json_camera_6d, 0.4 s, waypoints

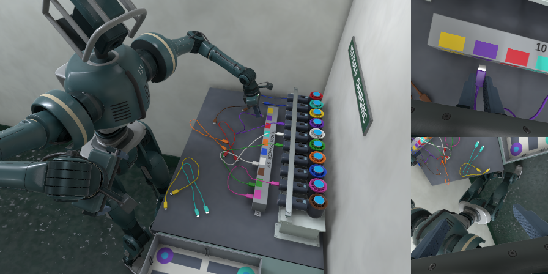R -205 100 680, 4 17 98, -29 94 -15, 110. L 255 -113 1468, 33 74 59, -24 67 -70, 14. Base. Camera 1012, -1 -72 -69
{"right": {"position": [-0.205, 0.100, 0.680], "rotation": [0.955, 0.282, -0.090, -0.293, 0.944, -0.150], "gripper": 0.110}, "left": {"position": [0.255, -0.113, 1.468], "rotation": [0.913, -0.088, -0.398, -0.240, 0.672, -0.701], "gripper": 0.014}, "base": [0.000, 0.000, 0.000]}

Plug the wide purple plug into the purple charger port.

{"right": {"position": [-0.205, 0.101, 0.680], "rotation": [0.955, 0.282, -0.089, -0.293, 0.944, -0.149], "gripper": 0.110}, "left": {"position": [0.259, -0.094, 1.486], "rotation": [0.912, -0.089, -0.400, -0.241, 0.671, -0.701], "gripper": 0.000}, "base": [0.000, 0.000, 0.000]}
